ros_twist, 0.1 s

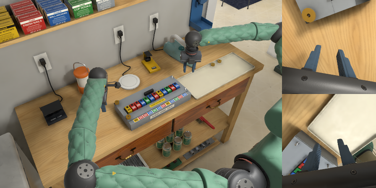R 707 -107 117, 0 1 -100, -57 -82 0, 38. L 761 424 100, 0 0 -100, -83 55 0, 36. Base. Camera -67 719 1066, 59 -37 -72, -56 -83 -3

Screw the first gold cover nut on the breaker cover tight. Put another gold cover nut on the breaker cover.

right_twist: {linear: {x: 0.034, y: -0.283, z: 0.000}, angular: {x: 0.02, y: 0.00, z: 0.61}}
right_gripper: {position: 0.038}
left_twist: {linear: {x: 0.017, y: -0.125, z: -0.003}, angular: {x: -0.01, y: 0.00, z: 1.62}}
left_gripper: {position: 0.036}
cmd_vel: {linear: {x: 0.000, y: 0.000}, angular: {z: 0.00}}
